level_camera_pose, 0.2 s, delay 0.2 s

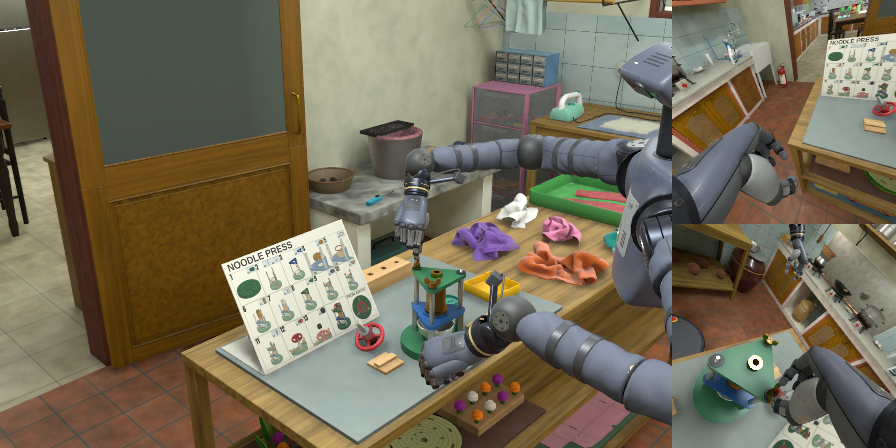R 177 728 1617, 0 100 0, -28 0 -96, 8, tips 15 30 124, 15 64 125, 7 43 74, -10 40 66, -22 39 60. L 168 743 1107, 4 91 42, 100 0 -9, 15, tips 15 -26 124, 15 -68 125, 7 -43 74, -10 -40 66, -22 -39 59. Base. Camera 978, -1 37 93, 100 3 0
R544682654500600500472500404008t500500500i500500500m500500500r500500500l500500500 L542686527504591542600500491015t500500500i500500500m500500500r500500500l500500500 B500500500

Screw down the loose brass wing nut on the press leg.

R544685654500600500546500411008 L542686526504591542600500491015
